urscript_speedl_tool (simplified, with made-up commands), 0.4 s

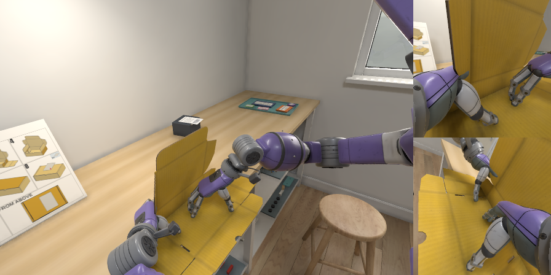R -4 500 487, -1 100 -1, -99 -2 -12, 96, tips 15 -12 123, 21 105 124, 3 107 125, -13 107 122. L -134 487 452, 34 77 55, 56 30 -77, 82, tips 21 1 124, 21 -96 125, 4 -96 125, -12 -96 122. Base. Camera 516, -2 45 89, 100 4 0

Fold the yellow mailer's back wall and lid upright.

right: speedl(in_tool([0.000, 0.000, 0.000, 0.00, 0.00, 0.00]), a=5)
right: rq_move(0)
right: set_thumb([0.000, 0.000, 0.000])
right: set_index([0.000, 0.000, 0.000])
right: set_middle([0.001, -0.005, 0.002])
right: set_ring([0.000, 0.000, 0.000])
left: speedl(in_tool([0.000, 0.000, 0.000, 0.00, 0.00, 0.00]), a=5)
left: rq_move(30)
left: set_thumb([-0.013, 0.003, 0.000])
left: set_index([0.000, 0.000, 0.000])
left: set_middle([0.000, 0.000, 0.000])
left: set_ring([0.000, 0.000, 0.000])
set_base([0.000, 0.000, 0.000])
